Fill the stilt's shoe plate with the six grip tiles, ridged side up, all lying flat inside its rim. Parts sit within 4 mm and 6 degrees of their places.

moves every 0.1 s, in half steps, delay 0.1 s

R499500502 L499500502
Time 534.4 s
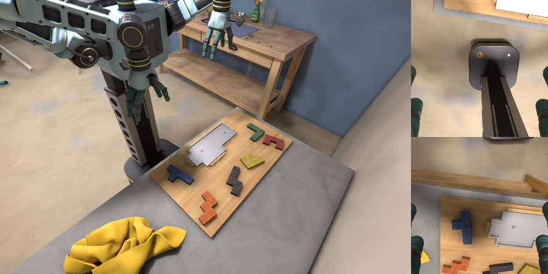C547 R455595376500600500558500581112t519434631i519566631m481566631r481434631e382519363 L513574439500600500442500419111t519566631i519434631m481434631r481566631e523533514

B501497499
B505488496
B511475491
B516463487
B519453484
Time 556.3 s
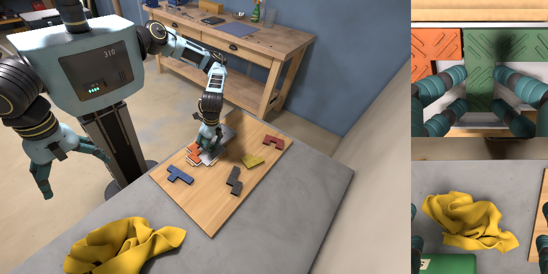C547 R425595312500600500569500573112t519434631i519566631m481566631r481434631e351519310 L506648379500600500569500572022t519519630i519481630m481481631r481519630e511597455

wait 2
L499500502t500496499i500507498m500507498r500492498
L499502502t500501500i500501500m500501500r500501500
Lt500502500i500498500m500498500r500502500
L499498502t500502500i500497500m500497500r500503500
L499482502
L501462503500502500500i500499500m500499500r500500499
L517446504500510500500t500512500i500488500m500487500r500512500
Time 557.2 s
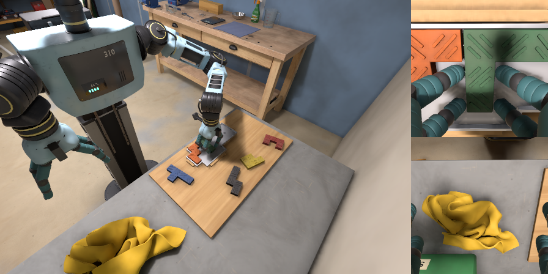C547 R424595312500600500569500573112t519434631i519566631m481566631r481434631e351519310 L506647379500600500569500572027t519522631i519478631m481479631r481523631e511597455

L539444507500522500500t500525500i500475500m500475500r500524500
L576450512501540498500t500530501i500470501m500469500r500530501
L606460518501554498500t500521500i500477500
L631474520500566500500
L642488522500572500500
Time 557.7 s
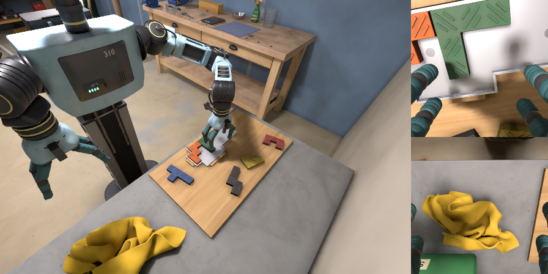C547 R424595312500600500569500573112t519434631i519566631m481566631r481434631e351519310 L518637381500600500583500556084t519551632i519451632m481451632r481549632e513591456

L648496524500576500500
L649498525501578498500
L650498523499578497500
L648500524499576497500
L640502521499572497500
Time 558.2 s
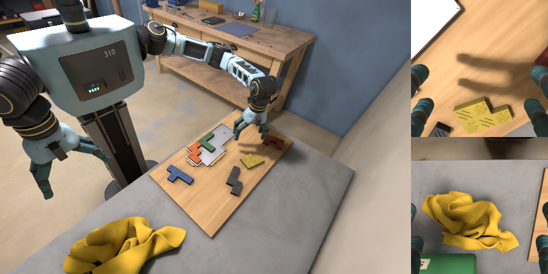C547 R425595312500600500569500573112t519434631i519566631m481566631r481434631e351519310 L550635385498600501600502502092t519554631i519446631m481446631r481554631e516586453

L627504519501566496500
L598510515499552494500
L569516512499536494500
L538524508502520494500
L515526503
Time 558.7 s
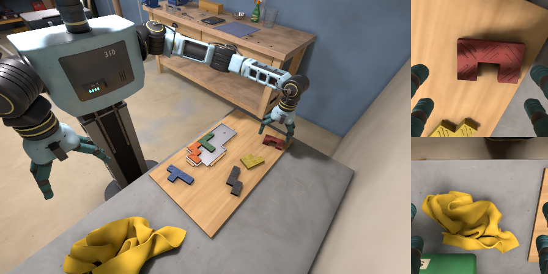C547 R425595312500600500569500573112t519434631i519566631m481566631r481434631e350519310 L576637388498600500591502458092t519554631i519446631m481446631r481554631e517582438

L503520502501502496500
hold
hold
hold
hold
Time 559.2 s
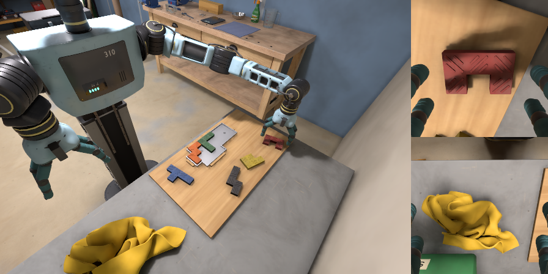C547 R425595312500600500569500573112t519434631i519566631m481566631r481434631e350519310 L578641389500600500589500455092t519554631i519446631m481446631r481554631e517583436

hold
L496498499
hold
L494498501
hold
hold
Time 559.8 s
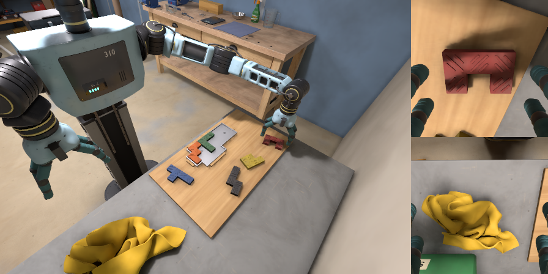C547 R425595312500600500569500573112t519434631i519566631m481566631r481434631e350519310 L578641389500600500589500455092t519554631i519446631m481446631r481554631e517583436

hold
L499514502
L499530504
L499542504
L498540503t500494500i500506500m500506500r500495500
L499528502t500497500i500502500m500502500r500499500
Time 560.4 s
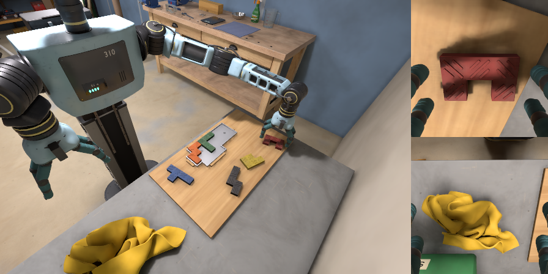C547 R425595312500600500569500573112t519434631i519566631m481566631r481434631e350519310 L578645389500600500589500455092t519554631i519446631m481446631r481554631e517584435

L497514501500500500500t500495501i500508501m500508501r500493501
L497504501t500495500i500504500m500504500r500497500
Li500504500m500504500r500492500
Lt500502499i500499499m500499499r500498499
Lt500499500i500502500m500502500r500500499
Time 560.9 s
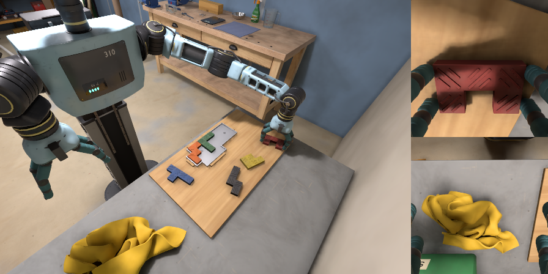C547 R425595312500600500569500573112t519434631i519566631m481566631r481434631e350519310 L578649389500600500589500455080t519548631i519451631m481451631r481548632e516585434

Lt500494501i500510501m500510501r500494501
L496496502t500489501i500517501m500517501r500486501
L496480502t500488500i500519500m500518500r500483500
L493460503i500517500r500483500
L479444506500504500500t500488500
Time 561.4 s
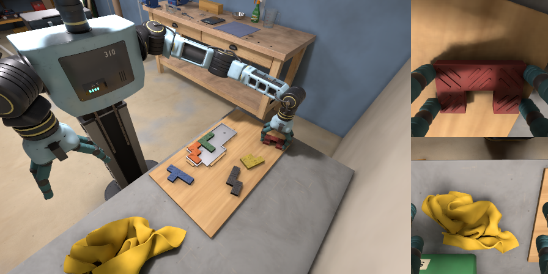C547 R425595312500600500569500573112t519434631i519566631m481566631r481434631e350519310 L578648389500600500589500455077t519547631i519453631m481453632r481547632e516585434

L461442512500506500500
L429456520499512502500
L401472530499516502500
L377486536499518502500
L365494540501520503500
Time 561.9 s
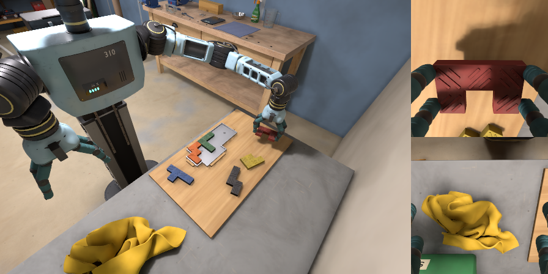C547 R425595312500600500569500573112t519434631i519566631m481566631r481434631e350519310 L563638394501600500585499447077t519547631i519453631m481453632r481547632e516584455

L361498540501522503500
L361500540501522503500
L368506537499520504500
L379514535501518506500
L405520528501514506500
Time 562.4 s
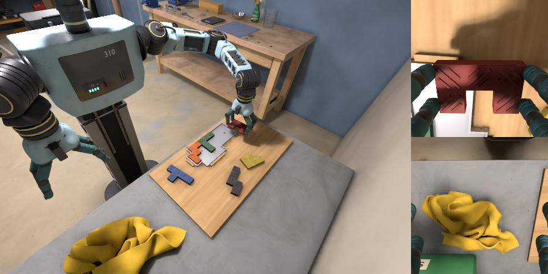C547 R425595312500600500569500573112t519434631i519566631m481566631r481434631e351519310 L537638401502600500577498436077t519547631i519453631m481453632r481547632e511580472

L432524520499512504500
L462526511501506503500
L481526504
L494518501
L497510501
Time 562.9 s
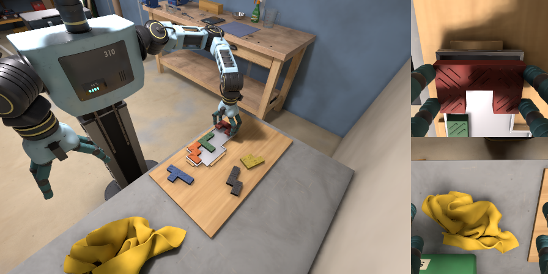C547 R425595312500600500569500573112t519434631i519566631m481566631r481434631e351519310 L526644405500600500573500431077t519547631i519453631m481453632r481547632e508578478

hold
hold
hold
L498500499
L497504498
L497508498
